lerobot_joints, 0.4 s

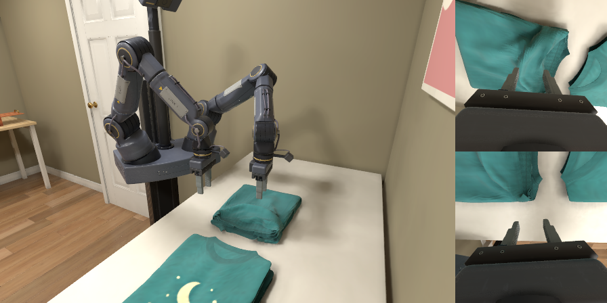R joints -31 46 -5 103 -21 42 10, 422 -15 147, 0 0 -100, 57 -82 0, 50. L joints 11 53 27 84 -49 61 73, 541 155 132, 0 0 -100, 57 -82 0, 50. Torso joints 585. Base. Camera 1156 -383 580, -79 51 -34, 54 84 -1
{"right_j1.pos": -31.2, "right_j2.pos": 45.8, "right_j3.pos": -5.0, "right_j4.pos": 103.0, "right_j5.pos": -21.2, "right_j6.pos": 42.4, "right_j7.pos": 9.7, "right_grip.pos": 45, "left_j1.pos": 11.1, "left_j2.pos": 52.9, "left_j3.pos": 27.2, "left_j4.pos": 84.2, "left_j5.pos": -49.2, "left_j6.pos": 60.5, "left_j7.pos": 72.5, "left_grip.pos": 46, "t1.pos": 585.1, "forward.pos": 0.0, "left.pos": 0.0, "turn_left.pos": 0.0}

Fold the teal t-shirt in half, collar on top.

{"right_j1.pos": -31.3, "right_j2.pos": 45.8, "right_j3.pos": -5.1, "right_j4.pos": 103.0, "right_j5.pos": -21.2, "right_j6.pos": 42.4, "right_j7.pos": 9.7, "right_grip.pos": 45, "left_j1.pos": 11.1, "left_j2.pos": 52.9, "left_j3.pos": 27.3, "left_j4.pos": 84.3, "left_j5.pos": -49.2, "left_j6.pos": 60.4, "left_j7.pos": 72.5, "left_grip.pos": 46, "t1.pos": 585.1, "forward.pos": 0.6, "left.pos": 14.3, "turn_left.pos": -5.8}
